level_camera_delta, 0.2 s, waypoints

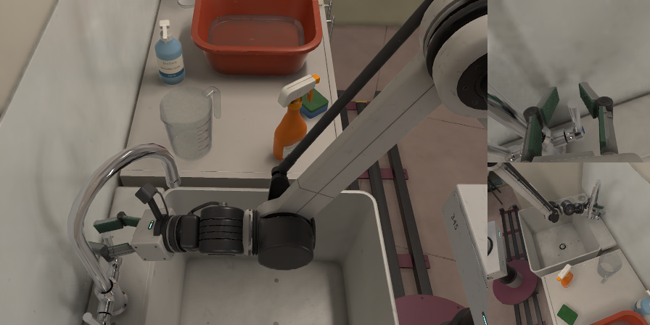R -267 742 409, -93 33 14, 19 11 98, 33. Camera 1734, 0 79 62, 100 0 0

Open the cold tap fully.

R500500501500500500467
